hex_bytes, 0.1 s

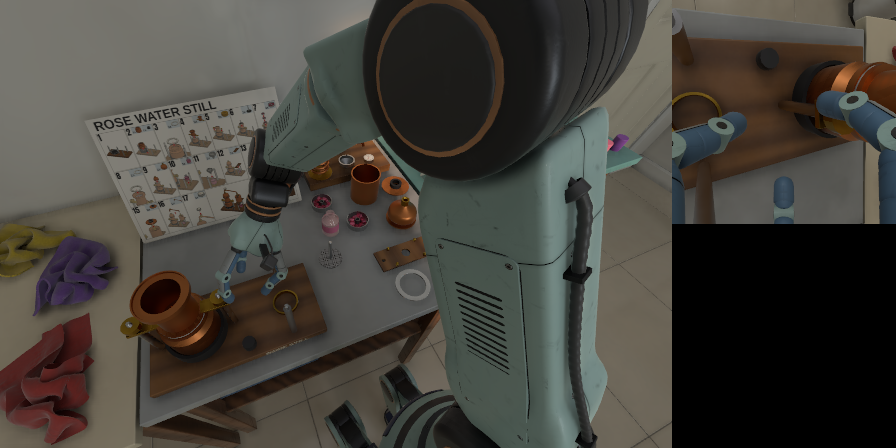R -174 510 271, -32 86 -39, -94 -26 22, 71, tips 0 -41 147, 47 8 146, -36 21 147. Base. Camera 627, 0 78 63, 100 0 0

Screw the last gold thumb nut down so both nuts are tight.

8008008008008008007D58008148007D382F8048127F77FF800800800
